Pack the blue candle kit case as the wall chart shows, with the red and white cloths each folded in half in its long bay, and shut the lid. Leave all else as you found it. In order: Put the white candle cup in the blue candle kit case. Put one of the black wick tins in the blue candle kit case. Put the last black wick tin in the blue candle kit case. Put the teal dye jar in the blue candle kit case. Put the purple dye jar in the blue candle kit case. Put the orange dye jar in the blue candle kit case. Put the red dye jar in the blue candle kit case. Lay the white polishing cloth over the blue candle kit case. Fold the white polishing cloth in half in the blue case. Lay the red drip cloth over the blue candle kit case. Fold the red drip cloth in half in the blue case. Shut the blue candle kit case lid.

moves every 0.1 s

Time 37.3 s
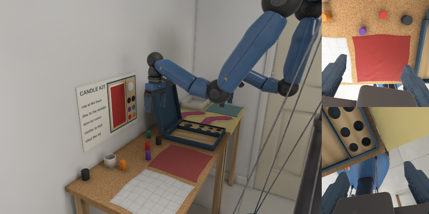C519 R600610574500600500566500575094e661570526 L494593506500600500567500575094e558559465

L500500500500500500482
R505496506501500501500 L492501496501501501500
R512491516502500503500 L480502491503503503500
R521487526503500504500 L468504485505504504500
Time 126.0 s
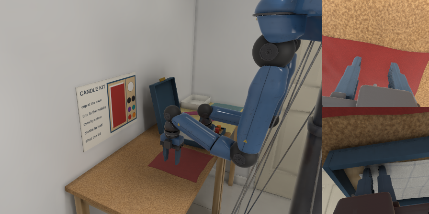C519 R565654535514594531410500544013e636607511 L513645473500600500414500552048e575606426

R508501505500497499500
R508501505500498499500
R508501504500498500500
R507499504500498500500
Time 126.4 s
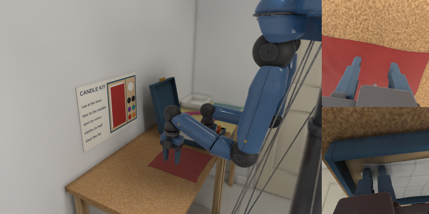C519 R568654536514594531409500540013e639607511 L513645473500600500414500552048e575606426

R504490503501499501500
R502480501501499503500
R500478499500500504500
R500481499500500503500
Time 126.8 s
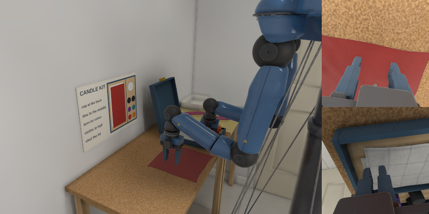C519 R569647537510594532408496540013e641607511 L513645473500600500414500552048e575606426

R500489500
hold
hold
hold
hold
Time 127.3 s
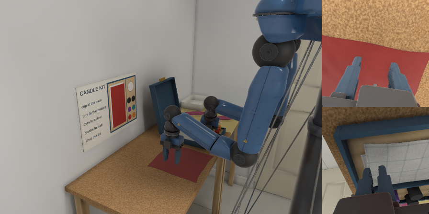C519 R569644537509594532408495540013e642607511 L513645473500600500414500552048e575606426

R491498494497501501535
R480498487494503503500
R467498479490505504500
R458499474486506504500
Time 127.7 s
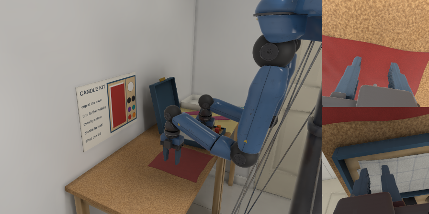C519 R558644530506598520411496545029e634606512 L513645473500600500414500552048e575606426

R455500472485506505500
R458502473486505505500
R469503480489504504500
R481502487493503503500
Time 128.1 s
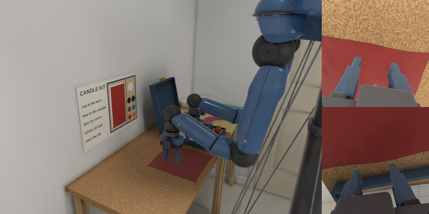C519 R542645520501600502414500552048e620604513 L513645473500600500414500552048e575606426

R492501494
R498500499499500501500
R500500500
R500500500
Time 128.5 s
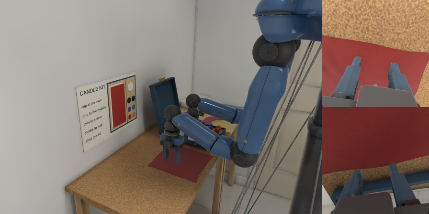C519 R541645519500600500415500552048e619604513 L513645473500600500414500552048e575606426

R500501500 L500501500
R500509499 L500509498
R500518499500499500500 L501518495499499500500
R500522499 L501523495
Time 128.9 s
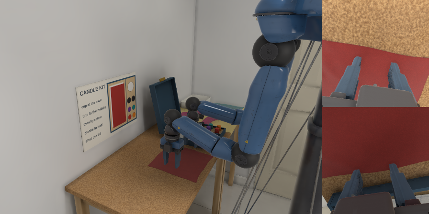C519 R541650519500600500414500551048e620604513 L513650472500600499414500551048e576606425

R500523499500499500500 L501523497500499500500
R500518499 L500517498
R500511500 L500510499
R500505500 L500505500
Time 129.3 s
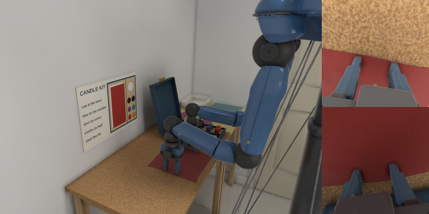C519 R541657519500600500414500551048e620604512 L513657471500600500414500551048e577606424

R501502500500500500488 L500503500500500500488
R500502499 L501501501
R500502499499500500490 L501501501500500500490
R500502499499500500490
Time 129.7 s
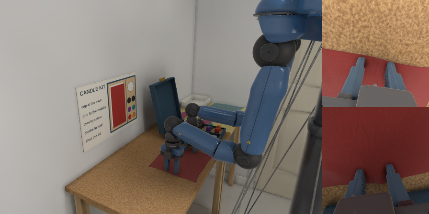C519 R541657518500600500414500551037e620604512 L513657471500600500414500551037e577606424

R499502499500500500490 L501501501500500500490
R499502499500500500490 L501501501500500500490
R499502498500500500490 L501501502500500500490
hold
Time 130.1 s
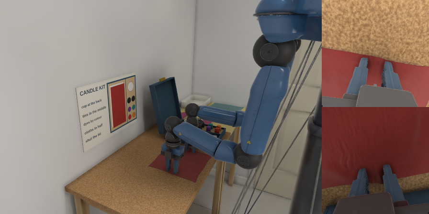C519 R541657518500600500414500551028e620604512 L514657472499600499414500551027e577606424

R499502498500500500490 L500501501500500500490
R499502498499500500490 L500501501500500500490
R499502499499500500490 L500501501501500500490
hold
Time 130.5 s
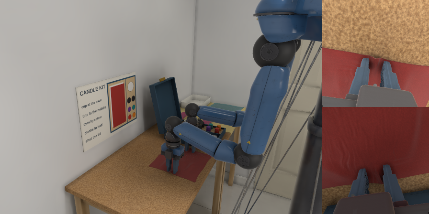C519 R541657518500600500414500551027e620604512 L514657472499600500414499551018e577606424

L500501501500500499490
L500501501500500499491
L500501500500500500493
R500502499500500500490
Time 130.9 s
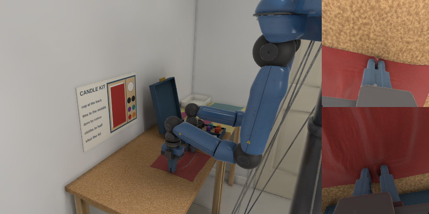C519 R540657518500600500414500551019e620604512 L514657472500600500414500551004e577606424

R500502499500500500491 L500501500500500500495
R500502499500499500491
R500502499500499500494
R500502500499500500495
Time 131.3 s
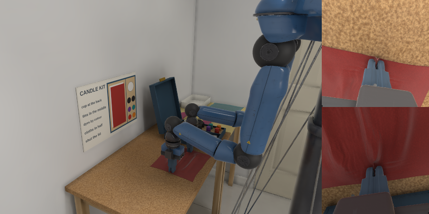C519 R540657518500600500414500550003e620604512 L514657472500600500414500551003e577606424

R501502500
hold
hold
R501491500499500501500 L500491500503500507500
R501479500497500502500 L500479500505500513500
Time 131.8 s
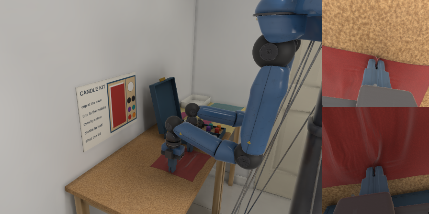C519 R540656518500600500414500550003e620604512 L514657472498600500414498551003e579607423

R501466500495500504500 L500465499503499513500
R501457500494500507500 L501457500501499510500
R500454501494500509500 L501454501499499509500
R501456502494500510500 L500456503498499508500
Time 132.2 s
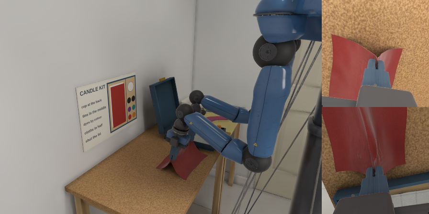C519 R541638518489599491414495551003e622605513 L514638472479598504415479549003e583607420

R504460505495502510500 L499461509498501508500
R507467509496505509500 L499467514498504507500
R512479507496511506500 L496478519497510504500
R516489503497516503500 L493489522495515502500
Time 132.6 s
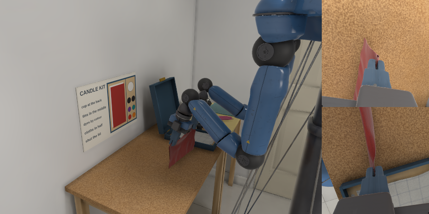C519 R544624520475596486420488559003e627606514 L513624478469595503422473556003e578606425

R517495502497518501500 L492495524495517501500
R516497503497518500500 L492497526495518501500
R516499503498518499500 L494498529495518501500
R516500503498518498500 L496499531495518501500
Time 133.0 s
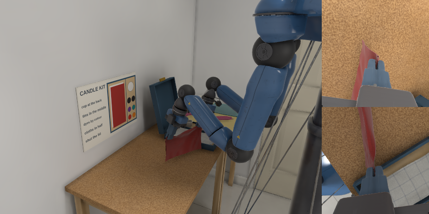C519 R551622522471595490439490579003e635607512 L510622489469595503440478577003e572605433

R515500503497518498500 L497500531495518500500
R514499503497518498500 L498500531494518499500
R512500503498518497500 L499500532494518498500
R511500502498518497500 L499500532494518498500
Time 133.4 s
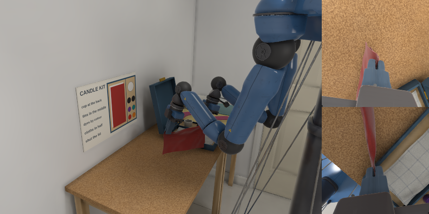C519 R557622523472596494463495593003e641607511 L509622503471596502463487592003e567602443

R510501501498517499500 L501500532494518498500
R510501501498517500500 L502500533494517498500
R509501501499517499500 L504500533494517498500
R508500501499517499500 L505500533495518498500
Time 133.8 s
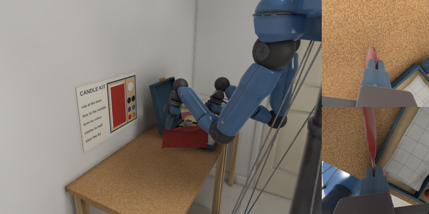C519 R562623524473596499489498599003e645607510 L509623518474597500488497599003e562597455

R507501502499518499500 L506502534497518499500
R506503503500518499500 L507503536500518502500
R506504507502517503500 L510503538503518505500
R507504510504517507500 L512503539505517507500
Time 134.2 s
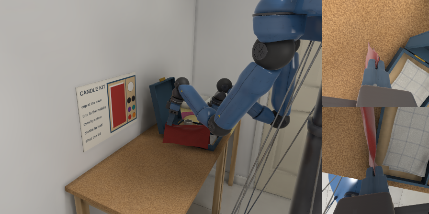C519 R564624525472596506516498599003e649606509 L512624534472596506516499599003e562593462

R508505511505516508500 L514505539506516509500
R507506511505515508500 L515506539506515509500
R504505510505513507500 L513505533505513507500
R502504508504510506500 L509504525504510505500
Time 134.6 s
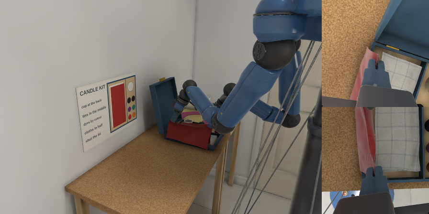C519 R567626530464591520538494592003e660604508 L518626550464591520538495592003e566592466

R501503504502505503500 L505503514503506503500
hold
R500500499500500500500 L500500499500500500500
hold
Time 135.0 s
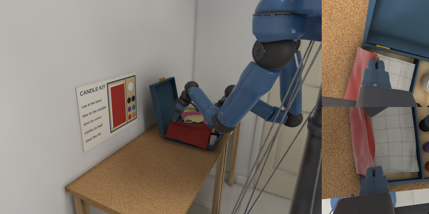C519 R567627531463590524543494590003e663604508 L520627554463590524543494590003e567592466

hold
R503505505500501500500 L503505505
R506511509501501500500 L506510511501501500500
R508514512501501500500 L508514514
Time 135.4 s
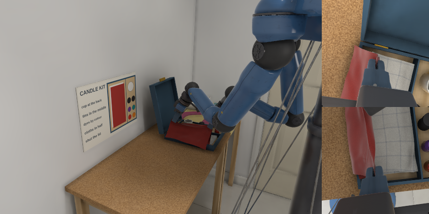C519 R568629533463590524543493590003e665603507 L521629556463590524543494590003e567592467

R508516514501501500500 L509516516501502499500
R509517514501502499500 L510517517502502499500
R509517514501502499500 L510517517
R508517514502501499500 L510518516501502499500
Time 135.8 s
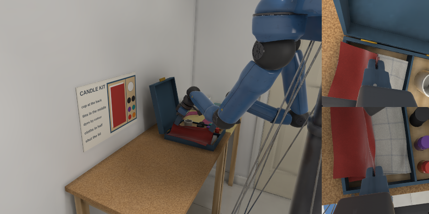C519 R572637539465590526545492589003e668602504 L525637563464590526545492589003e568589471

R508518514502501499500 L509517517501502499500
R509517514501502500500 L509517517502502499500
R509517515501502500500 L510516517
R509517514 L510517516501501500500
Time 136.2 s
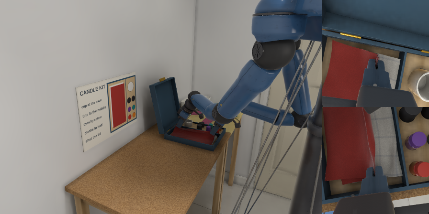C519 R576645546466589529547490588003e670601499 L529645571466590529547490588003e569585477

R508516514501501499500 L509516516501502500500
R506512511502502499500 L507512513502502499500
R504508508501501500513 L505508509501501499513
R503504504 L503505504
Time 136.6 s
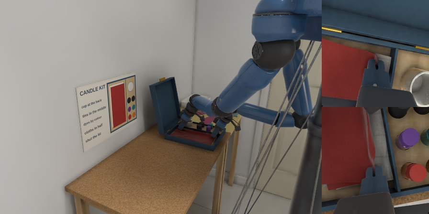C519 R578650551467589531548488587003e669601497 L532651577467589530548488587003e569580483

R501502501
L500501500
hold
R500500500
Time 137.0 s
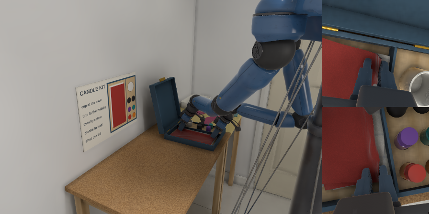C519 R579651551467589531548488587016e669601496 L532651577467589530549488587016e569579483

hold
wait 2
R500498500 L500498500
R500493500e500494501 L500493500e500495499
R500486500e500486501 L500487499e500487499
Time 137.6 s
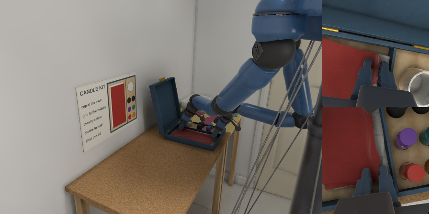C519 R579650551467589531549488587016e669600496 L532650577467589530549488587016e569579483

R500481500e500480501 L500481499e500481499
R500476499e500479501 L500476500e501481499
R500475499e500480501 L500474500e501482498
R500478500e500480501 L501477500e501482499
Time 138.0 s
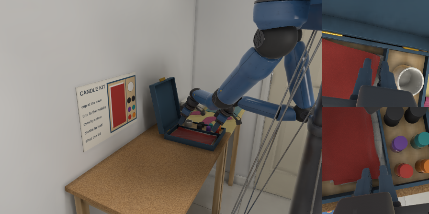C519 R579640551467589531549488587016e669591496 L532640577467589531549488587016e569570483

R500480500e500480501 L500480500e500481499
R500481500e500480501 L500481500e500480500
R500481500e500480501 L500481500e500480500
R500481500e500480501 L500481500e500480500
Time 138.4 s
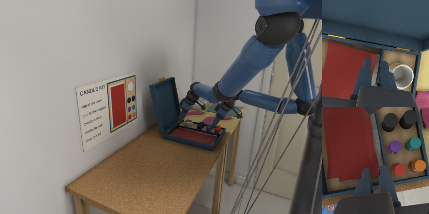C519 R578631551467589531548488587016e669583496 L532631577467589530549488587016e569562483

R500479500e500480501 L500479500e500480500
R500480500e500480500 L500480500e500480500
R500481500e500480500 L500481500e500480500
R500481500e500480501 L500480500e500481500
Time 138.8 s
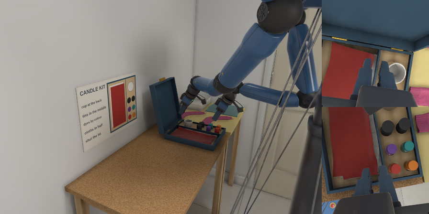C519 R578622551467589531548488587016e669574496 L532623577467589531549488587016e569553483

R501481500e500480501 L500481500e500481500
R501485500e500481500 L500485500e500480501
R500491500e500485501 L500491500e500483501
Le500492500
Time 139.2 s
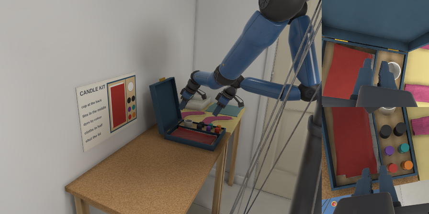C519 R579616551467589531549488587016e669566496 L532616577467589531549488587016e569545483

hold
hold
hold
hold
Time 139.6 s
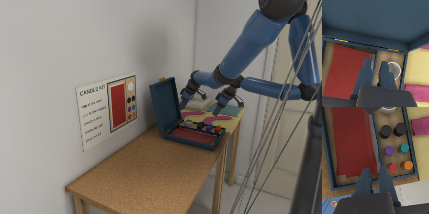C519 R578616551467589531548488587016e669566496 L532616577467589531549488587016e569544483

L500501492500500499540
L498504483499500498540
L496507473498501496540
R499498501 L496509466498501494540
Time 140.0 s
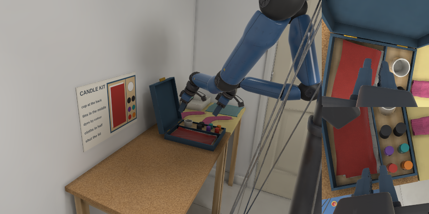C519 R579616551467589531548488587016e669566496 L531619568472591529549488586019e569550477

R496492510499500499500 L498512460497501492540
R493485521498501498500 L502513459496501492540
R488479532498501498500 L510516462496501492537
R484475540497500497540 L519518465496502491500
